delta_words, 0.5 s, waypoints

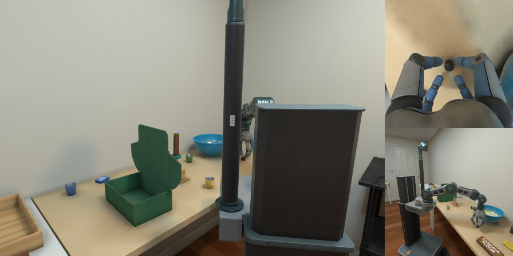R 334 461 1424, 0 100 0, -20 0 98, 47, tips 0 -33 158, 33 0 157, 0 33 157, -33 0 157. Base. Camera 504, 0 20 98, 100 0 0

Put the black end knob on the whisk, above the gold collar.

R down 25 tipaway 0 open 1t500501500i500500500m500500500r500500500 B500500500
